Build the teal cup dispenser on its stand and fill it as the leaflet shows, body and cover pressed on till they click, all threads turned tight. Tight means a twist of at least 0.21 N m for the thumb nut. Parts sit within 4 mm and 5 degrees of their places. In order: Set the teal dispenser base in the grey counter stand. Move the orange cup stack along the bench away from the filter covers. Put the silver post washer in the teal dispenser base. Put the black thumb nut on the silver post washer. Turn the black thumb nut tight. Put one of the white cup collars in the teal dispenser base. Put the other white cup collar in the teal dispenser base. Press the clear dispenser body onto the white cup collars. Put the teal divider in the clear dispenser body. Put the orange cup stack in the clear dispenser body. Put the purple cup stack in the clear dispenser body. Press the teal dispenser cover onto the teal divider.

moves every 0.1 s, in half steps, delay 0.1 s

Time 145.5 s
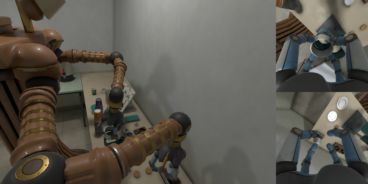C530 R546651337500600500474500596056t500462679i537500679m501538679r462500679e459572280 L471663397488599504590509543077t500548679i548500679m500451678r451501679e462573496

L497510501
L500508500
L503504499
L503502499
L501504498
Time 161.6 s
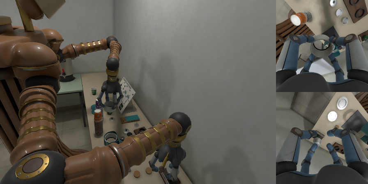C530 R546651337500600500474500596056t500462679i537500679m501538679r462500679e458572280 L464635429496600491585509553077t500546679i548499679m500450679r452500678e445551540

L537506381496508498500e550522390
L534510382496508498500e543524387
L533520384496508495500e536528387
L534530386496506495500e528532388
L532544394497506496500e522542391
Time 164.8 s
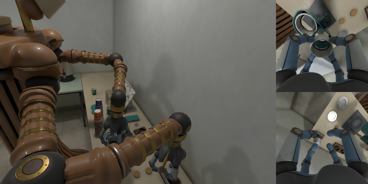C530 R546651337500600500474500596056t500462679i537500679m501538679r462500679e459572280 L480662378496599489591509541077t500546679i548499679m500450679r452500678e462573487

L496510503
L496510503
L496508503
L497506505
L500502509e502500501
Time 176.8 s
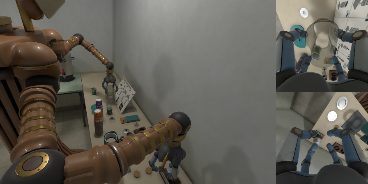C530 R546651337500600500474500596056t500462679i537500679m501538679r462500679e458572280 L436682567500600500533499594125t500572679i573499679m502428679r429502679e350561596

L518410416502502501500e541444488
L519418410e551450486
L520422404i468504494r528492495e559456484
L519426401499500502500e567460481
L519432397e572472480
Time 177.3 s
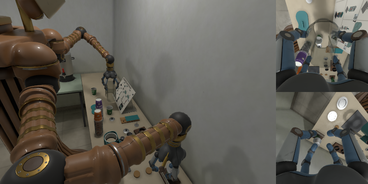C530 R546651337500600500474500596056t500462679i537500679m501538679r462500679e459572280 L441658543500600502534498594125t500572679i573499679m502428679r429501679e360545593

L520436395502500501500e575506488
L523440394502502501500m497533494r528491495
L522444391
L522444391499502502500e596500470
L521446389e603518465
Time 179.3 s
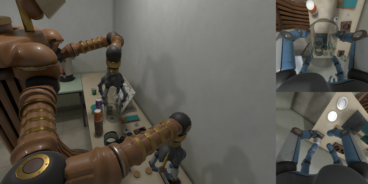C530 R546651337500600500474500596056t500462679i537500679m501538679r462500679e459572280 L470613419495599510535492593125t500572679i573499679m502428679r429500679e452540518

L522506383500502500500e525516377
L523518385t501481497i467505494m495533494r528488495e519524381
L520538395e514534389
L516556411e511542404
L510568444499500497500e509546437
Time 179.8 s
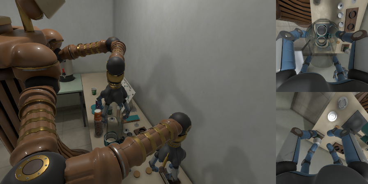C530 R546651337500600500474500596056t500462679i537500679m501538679r462500679e459572280 L476620387494599511536492593125t500572679i573499679m502427679r429500679e458545485

L504566475e507540465
L500550496
L500530504t501481498m494532494r528488495
L497510505
L496502503
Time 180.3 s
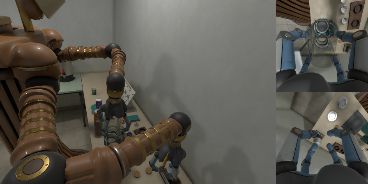C530 R546651337500600500474500596056t500462679i537500679m501538679r462500679e459572280 L478633382495599511536491593125t500572679i573499679m502427679r429500679e460554476

Lt501481498m494533494r528487495
hold
hold
hold
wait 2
L496496503
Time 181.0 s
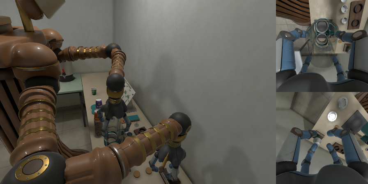C530 R546651337500600500474500596056t500462679i537500679m501538679r462500679e459572280 L478633382495599511536492593125t500572679i573499679m502427679r429500679e460554476

Lt501481497m493533494
L495496502
L495496502
hold
Lt501482498m492533494r528486495
L497500501
L496504503
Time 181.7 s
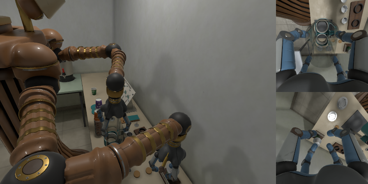C530 R546651337500600500474500596056t500462679i537500679m501538679r462500679e459572280 L477633382495599511536492593125t500572679i573499679m502427679r429500679e460554477

L496508503
L496508503
L495508502
L495508502
L496508503
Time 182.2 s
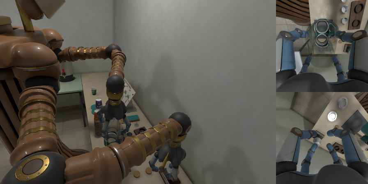C530 R546651337500600500474500596056t500462679i537500679m501538679r462500679e459572280 L477636382495599511536492593125t500572679i573499679m502427679r429500679e460555477

L497508501
L496508503
L496506503
L494502506t501482498i467506494m492533494r528485495
L494500508t501482498
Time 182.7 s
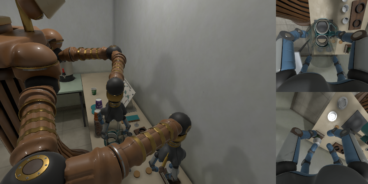C530 R546651337500600500474500596056t500462679i537500679m501538679r462500679e459572280 L477639382495599511536492593125t500572679i573499679m502427679r429500679e460557477

L493500510t501482498m491533494e500498500
L492502511498500499500t501482498e500498509
L492502511496502498500t501482498e500502516
L492502514496500498500t501482498e501504514
L492502514494500499500t501482498
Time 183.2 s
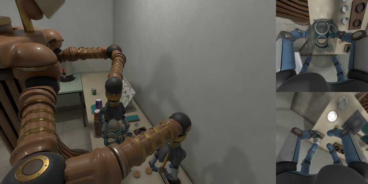C530 R546651337500600500474500596056t500462679i537500679m501538679r462500679e459572280 L476640385497600509536493593125t500571679i573499679m501427679r429499679e461557481

L491502513494500499500t501483498
L492502511495500497500t501483498
L493502510496500498500t501483498
L494502508496500500500t501483498
L494504506496500500500t501483498
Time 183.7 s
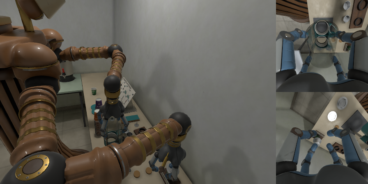C530 R546651337500600500474500596056t500462679i537500679m501538679r462500679e459572280 L475641387499600502536498593125t500571679i573498679m501426679r429499679e461557488

L495504504t501483498i466507494
L496500503500500500500t501483498
L495498502t501483498
Lt501483498i467507494
Lt501483498
Lt502483498i466507494
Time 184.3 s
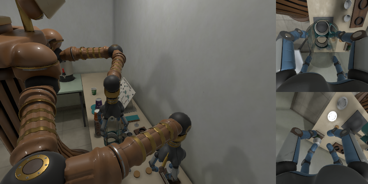C530 R546651337500600500474500596056t500462679i537500679m501538679r462500679e459572280 L475642388500600500536500593125t500571679i573498679m501426679r429499679e461558490

L496500503t502483498
L497504501t502483498
L497508501t502483498
L495512502t502483498i467507494m491533494
L495516502t502483498
L497518501t502483498i466507494
L497522501t500481497i468502495m499533495r530501495
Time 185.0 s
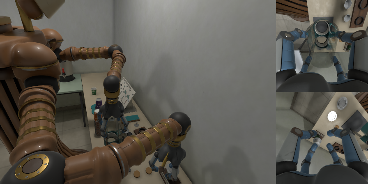C530 R546651337500600500474500596056t500462679i537500679m501538679r462500679e459572280 L475643387500600500536500593125t500571679i573498679m501426678r429499679e461559490

L495524502e502514496
L496498503
L496496503
hold
hold
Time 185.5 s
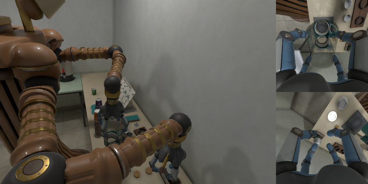C530 R546652337500600500474500596056t500462679i537500679m501538679r462500679e459572280 L475643387499600501537500593124t500572679i573498679m502428678r431503679e461559490

hold
hold
L495496502
L495492502
Lr527496495
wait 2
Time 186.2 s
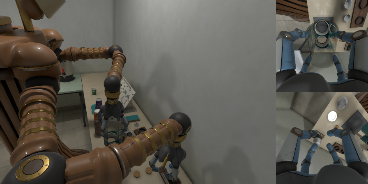C530 R546651337500600500474500596056t500462679i537500679m501538679r462500679e459572280 L475643387499600501537500593125t500572679i573498679m502427678r431503679e461559490

L495496502500500500500
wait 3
L496498503t500488499i481502498m500520498r517497498
Lt500498500i497500500m500503500r503499500
Lt500501500i501500500m500499500r499500500
Lt500501500i501500500m500499500r499500500
Lt500502500i501501500m500499500r498500500
Lt500503500i502501500m500498500r498500500
Lt500508500i507501500m499493500r491498500
Lt500513500i512502500m499489500r487497500
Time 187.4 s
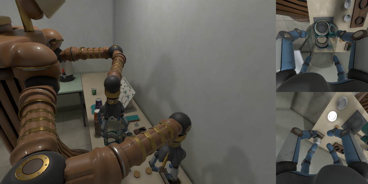C530 R546651337500600500474500596056t500462679i537500679m501538679r462500679e459572280 L475643388499600500537500593131t500575679i575498679m501424679r428504679e461559490

Lt500509500i508502500m499493500
Lt500503500
Lr498499500
hold
Lr500499500
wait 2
L496482500498498499500t500495500i496500500m500505500r504500500
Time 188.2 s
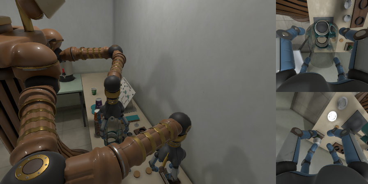C530 R546651337500600500474500596056t500462679i537500679m501538679r462500679e459572280 L475643388499600501537500593150t500585679i585500679m500416679r415500679e461559490

L497464501t500489500i490500500m500511500r510500500
L496438503501498498500t500489500i488500500m500513500r512500500e495468497
L496416503500496500500t500492500i488500500m500512500r512500500e492456498
L496392503500488500500t500496500i488500500m500512500r512500500e488444496
L497380505502480501500t500496500i488500500m500512500r512500500e487442495
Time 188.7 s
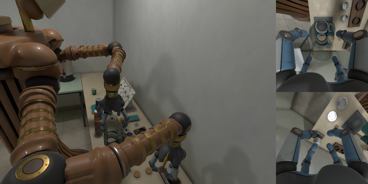C530 R546651337500600500474500596056t500462679i537500679m501538679r462500679e459572280 L475633388500600500535500594128t500574679i575500679m500427679r425500679e460552491

L498376508501476503500t500493500i488500500m500512500r512500500e484440496
L501378512499474502500t500488500i488500500m500512500r512500500e481440497
L503378515499472502500t500488500i488500500m500512500r512500500e479440498
L505378521501470503500t500488500i488500500m500512500r512500500e478442499
L507380529502468501500t500488500i488500500m500512500r512500500e478448502
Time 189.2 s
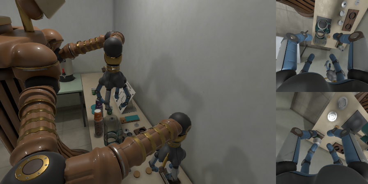C530 R546651337500600500474500596056t500462679i537500679m501538679r462500679e459572280 L476597390499600499513501599094t500560679i555500679m500446679r445500679e454535493

L509382534502466501500t500488500i488500500m500512500r512500500e487470502
L512388545501464503500t500488500i487500500m500512500r512500500e487476507
L517396557501462503500t500488500i487500500m500512500r512500500e481464515
L522410573502462501500t500488500i487500500m500512500r513500500e476460528
L525426588502460501500t500488500i487500500m500512500r513500500e476466541
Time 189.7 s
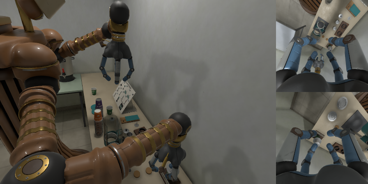C530 R546651337500600500474500596056t500462679i537500679m501538679r462500679e459572280 L480566400498600499480501598057t500541679i536500679m500464679r463500679e448523497

L531456603503458504500t500488500i487500500m500513500r513500500e478480554
L534482609503458504500t500488500i487500500m500513500r513500500e479490564
L536510610501458503500t500488500i493500499m500506499r507500499e483502570
R496498503 L534530609502458501500t500494500i495500499m500505499r506500499
R494492511500498500500 L533546604504456502500t500494499
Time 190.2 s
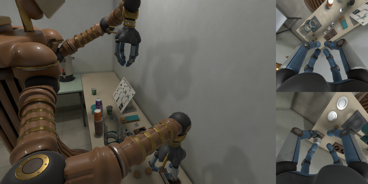C530 R546651337500600500474500596056t500462679i537500679m501538679r462500679e459572280 L489557427496600498444499583021t500522679i518500680m500481679r481500680e441517515

R489486524501494498500 L529558597503456504500t500496497i492500496m500509496r509500496e487522561
R480490550500486496500 L526568591503456504500t500498500i499500500m500501500r501500500e487524559
R468496576500480496500 L525572588504454502500t500497498i494500497m500505497r505500497e489528555
R462504600501472494500 L524578586504454502500t500493496i489500494m500510494r510500494e491532550
R458514612501466494500 L525582584504456502500t500500501i503500501m500497501r497500501e491532547
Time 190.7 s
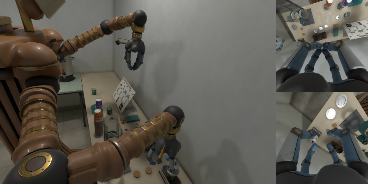C530 R542650347502600500465501594056t500462679i537500679m501538679r462500679e460571281 L497573454494600499414495552010t500516678i514500678m500486677r487500677e436523534

R457520613502462492500 L524586579502456501500r495500503e491532543
R458522612502458492500 L522588573502454501500m500496503e494536537
R458522612500456491500 L521590570504454502500e498542533
R459522610499454488500 L520590568504456502500e500540530
R458524607499452488500 L519594567504456502500e498540529
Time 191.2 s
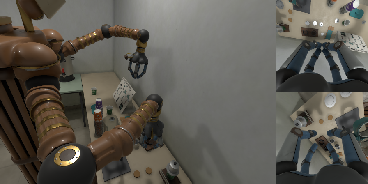C530 R533655375509600502436504577056t500462679i537500679m501538679r462500679e470575288 L504595473492600498401492515012t500516679i516500678m500484679r484500679e433532547

R458526607499450488500 L518598564504456502500e500544525
R458528607498450487500 L518598564504458502500e502546522
R458528607496450486500 L517600561502458501500e503548520
R459526605494448486500 L515602556502458501500e504552518
R459526605494448486500 L514604555504460502500e509556512
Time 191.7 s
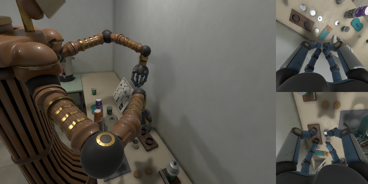C530 R522663407519598506408516536056t500462679i537500679m501538679r462500679e485579302 L510625492489599497405489469012t500516679i516500679m500484679r484500679e433543554

R460528604494448486500 L513604552504462500500e511558508
R460530604492448485500 L515606549504462500500e510562507
R460530604491450484500 L514608546504462502500e513562500
R460532604491450484500 L512610545504464500500e512562499
R459532603489450483500 L510612540504466500500e514566494
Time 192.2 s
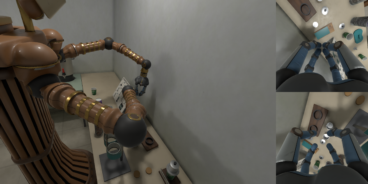C530 R512672436529595510406530486056t500462679i537500679m501538679r462500679e501581328 L515655506487599496424488436012t500516679i516500679m500484679r484500679e435558557

R458532604489452483500 L508614536504468500500e514570491
R459534605488454484500 L506616531504470500500e515576490
R459536605486456483500 L506616526504472500500e514580483
R459536605486456483500 L507614522503474499500e514578478
R459538605488458484500 L503610515503478499500e514578474
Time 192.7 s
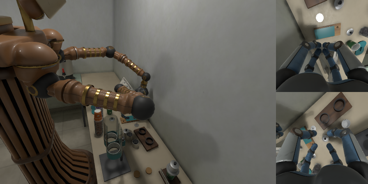C530 R502681465538592513427538443056t500462679i537500679m501538679r462500679e511583364 L518687515486599496447489416012t500516679i516500679m500484679r484500679e438577555

R459540605488462484500 L502594510503484499500e512570473
R460542604487466486500 L500576504503488499500e510558473
R461546602489470487500 L498550499501492498500e506540480
R465548595491474488500 L496530498
R473552567493480492500 L498512499
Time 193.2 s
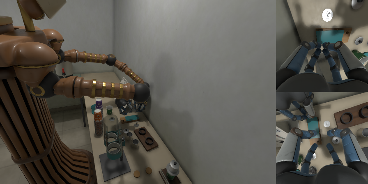C530 R492693494545588516457537418056t500462679i537500679m501538679r462500679e508588401 L519711518485599495460489409012t500516679i516500679m500484679r484500679e440593549

R483552541497486496500
R493542517501494498500
R499528502
R500514496
hold
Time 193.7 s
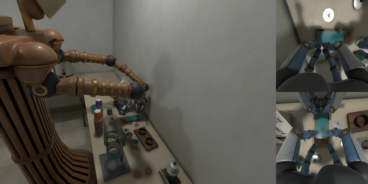C530 R488706505547586517468535412056t500462679i537500679m501538679r462500679e503595415 L519713518486599495460490409012t500516679i516500679m500484679r484500679e440594549

hold
hold
hold
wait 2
L500498496
hold
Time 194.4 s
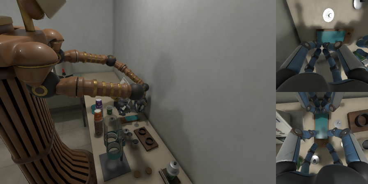C530 R488706505547586518468536412056t500462679i537500679m501538679r462500679e503596414 L519713518486599495460490409012t500516679i516500679m500484679r484500679e440594549

hold
hold
R501504498 L499502497
R503512499 L500508496
R504526500 L500520496501502498500
R506538501 L500530496
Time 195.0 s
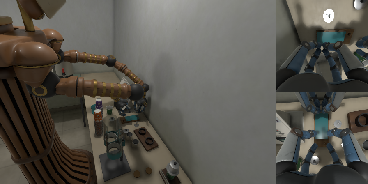C530 R488708505547586518468536412056t500462679i537500679m501538679r462500679e503597414 L519714518486599495460490409012t500516679i516500679m500484679r484500679e440595548

R506548501 L498538495501502498500
R507550504500500500500 L498540495
R504546502 L499536497e506528476
R503536499 L498528499
R500524500 L498518499
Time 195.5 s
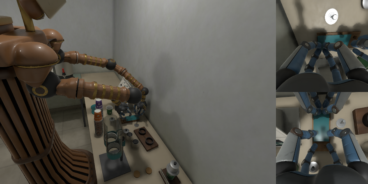C530 R490719506547587517467535412056t500462679i537500679m501538679r462500679e500605416 L520723517487599495459490409012t500516679i516500679m500484679r484500679e441602544

R498514499 L496510498
hold
L498500499
hold
hold
hold
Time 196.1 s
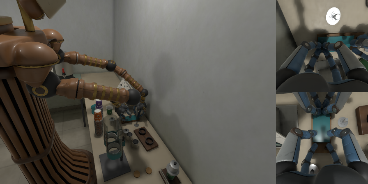C530 R490724506547587518468535412056t500462679i537500679m501538679r462500679e499607416 L520727517487599496459491409012t500516679i516500679m500484679r484500679e441604543

R498504499 L498500499
R498508499 L498504499
R499510497 L498506499
R499510497 L498506499
R498508499 L498506499
L496506498
